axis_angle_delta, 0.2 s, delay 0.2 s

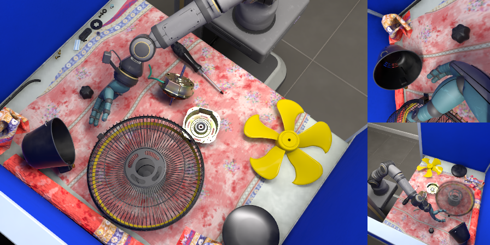R -20 -644 81, 39 -92 -5, -52 -17 -84, 70, tips 13 -2 105, 18 81 105, 3 81 105. Camera 365 -810 1065, -20 28 -94, 78 62 2

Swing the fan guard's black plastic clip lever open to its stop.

position: 0.9 -0.8 -0.3; rotation: 0.62 0.78 -0.10 0.1; gripper: 6.8; thumb: 0.0 0.1 0.0; index: 0.0 -0.1 0.0; middle: 0.0 -0.1 0.0
